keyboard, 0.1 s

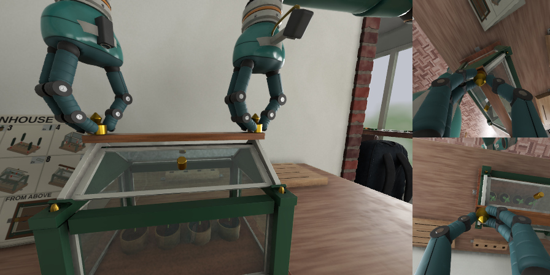R 88 7 246, 0 100 0, -95 0 -32, 13, tips 0 -16 144, 12 16 146, -12 14 146. L -166 6 211, 0 100 0, 37 0 93, 14, tips 0 16 145, 12 -15 146, -12 -15 146. Base. Head -38 8. Camera 247, 0 14 99, 100 0 0

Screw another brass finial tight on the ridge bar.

R> e12 x13 L> e12 x14
